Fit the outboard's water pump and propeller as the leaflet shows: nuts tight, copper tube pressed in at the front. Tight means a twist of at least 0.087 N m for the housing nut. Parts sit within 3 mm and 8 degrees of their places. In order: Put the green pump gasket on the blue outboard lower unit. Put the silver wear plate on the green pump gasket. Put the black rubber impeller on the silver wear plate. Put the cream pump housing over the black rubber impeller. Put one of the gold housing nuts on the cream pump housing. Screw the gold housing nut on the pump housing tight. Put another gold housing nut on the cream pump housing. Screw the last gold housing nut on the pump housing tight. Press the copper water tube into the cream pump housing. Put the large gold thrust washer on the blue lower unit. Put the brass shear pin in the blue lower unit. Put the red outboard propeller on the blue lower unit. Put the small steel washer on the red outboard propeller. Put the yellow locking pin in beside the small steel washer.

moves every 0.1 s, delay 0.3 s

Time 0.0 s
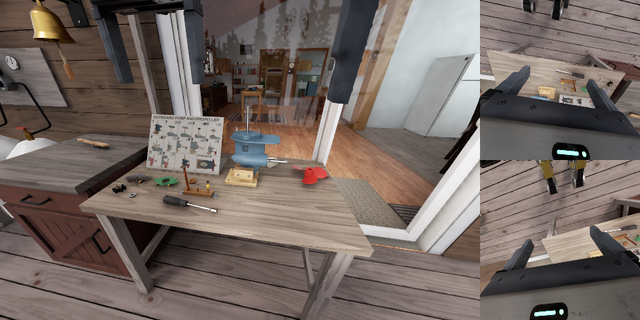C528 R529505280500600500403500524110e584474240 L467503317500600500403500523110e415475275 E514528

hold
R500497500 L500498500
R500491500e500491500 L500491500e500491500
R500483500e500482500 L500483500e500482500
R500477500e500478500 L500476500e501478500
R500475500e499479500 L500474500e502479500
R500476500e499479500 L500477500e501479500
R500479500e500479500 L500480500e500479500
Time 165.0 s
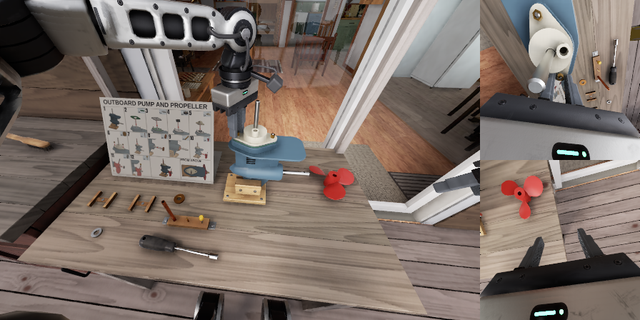C545 R613573302503594534600500492066e625543216 L494566342500600500445500417018e431505307 E505545

L501500498500450500484
L500500500500490500500
L500500500500533500500
L500500501500554500500e497509504
L500500501500558500500
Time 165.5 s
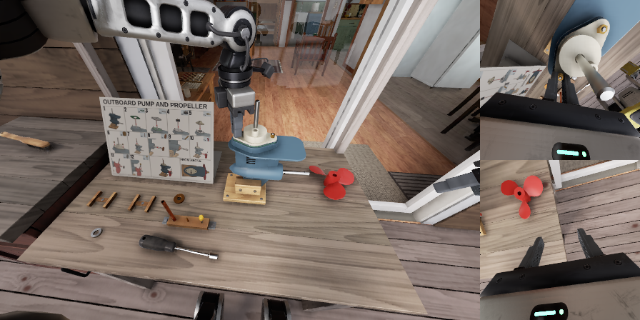C545 R613573302503594534600500492066e625543216 L494565341500600501540500408010e432499305 E505545

L500500502500558500500
L501500502500549500510
L500500501500509500507e501499500
L499500499500467500500
L500500498500447500500
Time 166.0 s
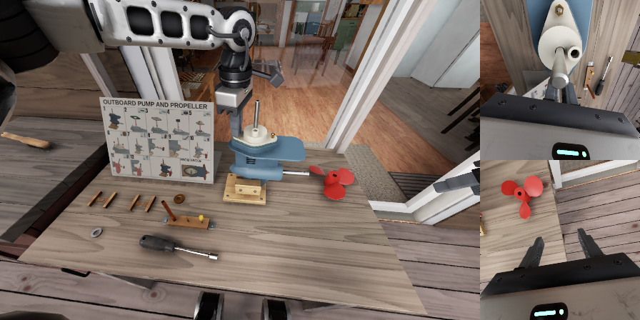C545 R613573302503594534600500492066e625543216 L494565342500600500456500410009e430504307 E505545

L500500497500443500500
L500500498500442500500e504488495
L500500498500450500484
L500499500500490500500
L500499500500533500500
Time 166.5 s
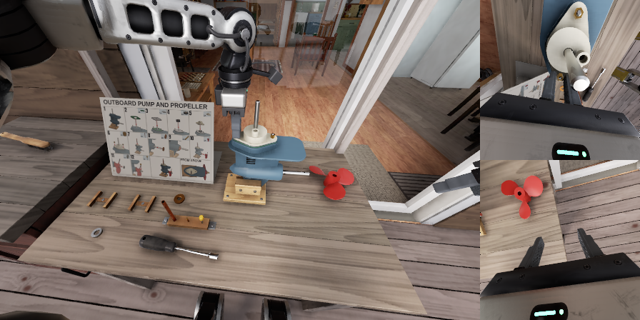C545 R613574302503594534600500492066e625543216 L494566341500600500502500400016e431502306 E505545

L500499501500554500500
L501499501500558500500e498510504
L501499502500558500500
L501499501500550500510
L501499500500510500507
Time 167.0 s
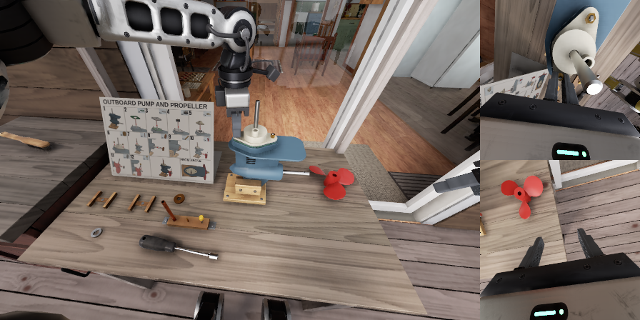C545 R613573302503594534600500492066e625543216 L493565341500600500499500400009e431502306 E505545

L500499499500467500500e502492497
L499500498499446500500
L500500498499442499500
L500501498500442500500
L500501498500447500500e504488495
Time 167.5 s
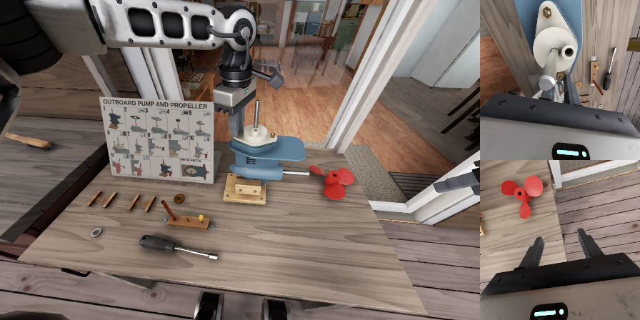C545 R613573302503594534600500492066e625543216 L494565342500600500461500408016e431504307 E505545

L501500499500467500500
L500499500500488500500
L500500500500498500500
hold
L500500500500504500484
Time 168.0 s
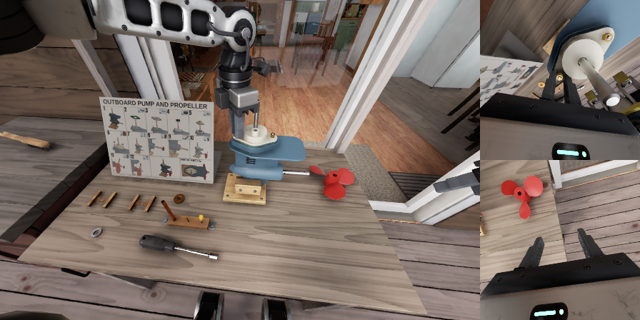C545 R613573302503594534600500492066e625543216 L494565341500600500550500413016e432498305 E505545

L499500501500524500500
L499500502500545500500
L500500501500556500500
L500500502500558500500
L501500502500558500500e499508503
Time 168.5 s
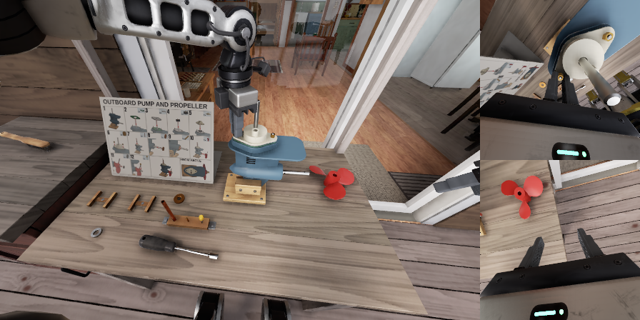C545 R613573302503594534600500492066e625543216 L494565341500600500539500408010e432499305 E505545

L501500502500549500510
L500500500500510500507
L499500499500467500500
L499500498500446500500
L500500497500442500500e502489496
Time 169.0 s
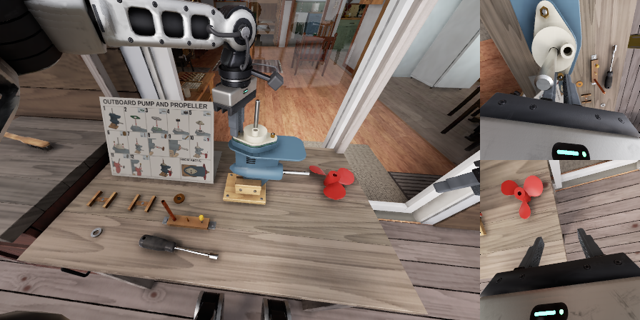C545 R613573302503594534600500492066e625543216 L494565342500600500442500418019e431504308 E505545

L501500498500443500500
L501500499500451500484
L500500500500490500500
L500500500500533500500e498503501
L500500501500553500500
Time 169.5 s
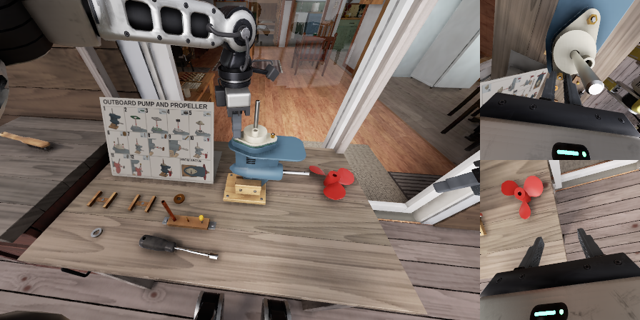C545 R613573303503594534600500492066e625543216 L494565341500600500524500403016e431501306 E505545

L500500501500557500500
L500500502500558500500
L501500502500550500510
L500500501500510500507e500500500
L499500499500467500500
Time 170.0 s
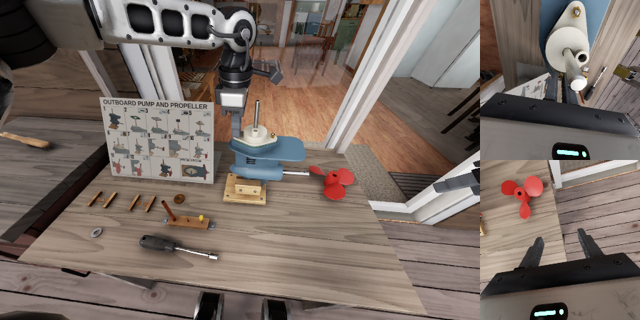C545 R613573302503594534600500492066e625543216 L494565341500600500477500403009e431503307 E505545

L500500498500446500500
L500500497500442499500
L500500498500443500500e503488495
L500499499500450500484
L501500500500490500500
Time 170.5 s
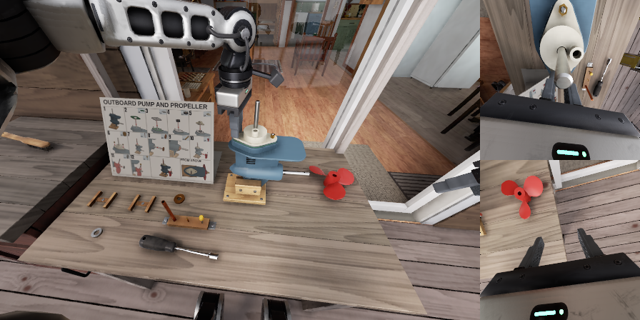C545 R613574302503594534600500492066e625543216 L494566342500600500481500402016e431503307 E505545

L500500501500533500500
L500500501500554500500
L501500502500558500500e498509503
L501500502500558500500
L501500501500550500510
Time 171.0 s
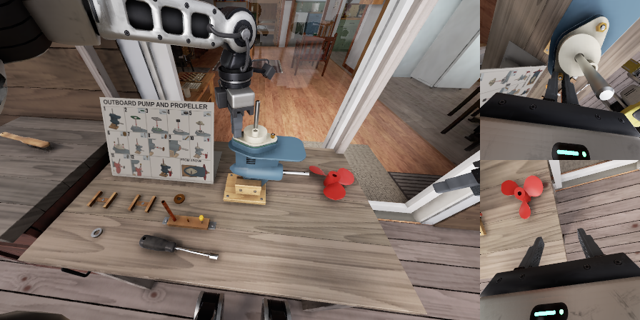C545 R613574302503594534600500492066e625543216 L494566341500600500520500402009e431501306 E505545

L501500500500510500507
L500500499500467500500
L499500498500446500500e502489496
L500500498500442499500
L500500498500442500500
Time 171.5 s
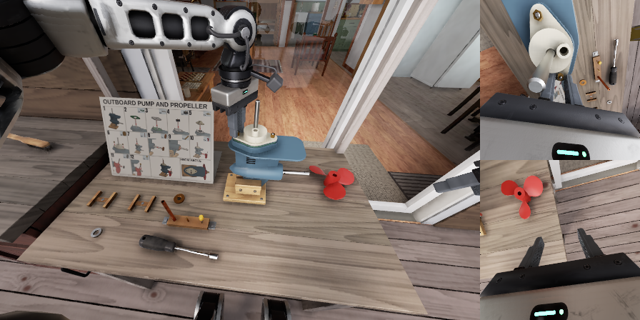C545 R613573302503594534600500492066e625543216 L494565342500600500445500417016e430505308 E505545

L500500499500451500484
L500500500500490500500e501496498
L500499500500533500500
L500499501500554500500
L500499501500558500500
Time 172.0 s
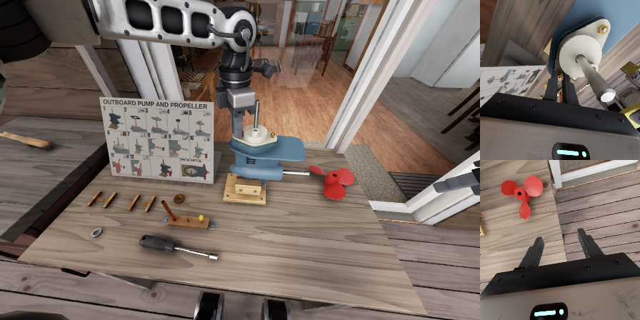C545 R613573302503594534600500492066e625543216 L494565341500600500540500408010e432500306 E505545

L501499502500558500500
L501499502500550500510e500506503
L501499500500510500507
L500500499500467500500
L499501498500446500500
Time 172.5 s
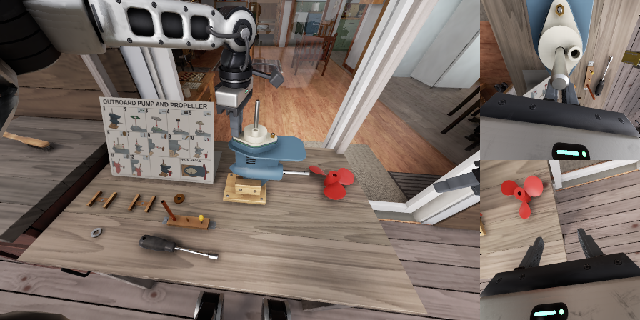C545 R613573302503594534600500492066e625543216 L494565342500600500457500410009e430505307 E505545

L499500498500443499500e502489495
L500500498500443499500
L501499498500446500500
L501500499499466500500
L500500500500488500500
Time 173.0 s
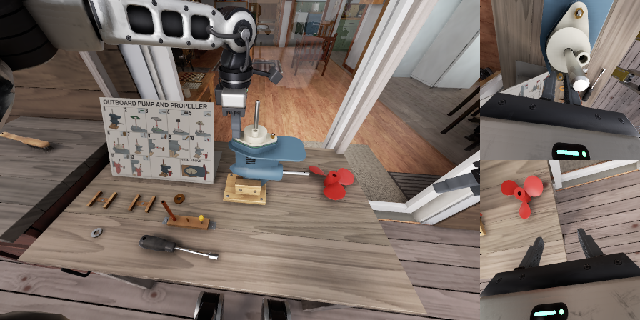C545 R613573302503594534600500492066e625543216 L494565341500600500503500400016e431502306 E505545

L499500500500498500500
hold
L500500500500504500484
L500500501500524500500
L499500501500546500500
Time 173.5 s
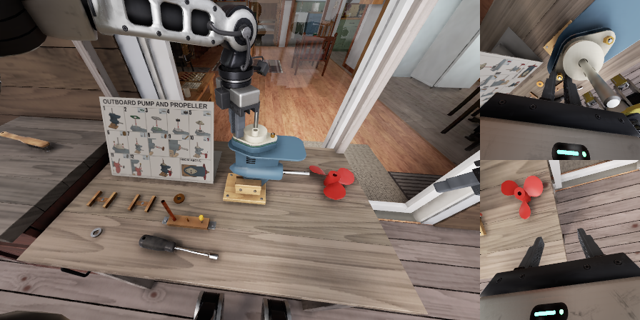C545 R613573302503594534600500492066e625543216 L494565341500600500552500415016e432499305 E505545

L500500501500556500500e497509504
L500500502500557500500
L500500502500558500500
L501500502500554500500
L501500501500534500500
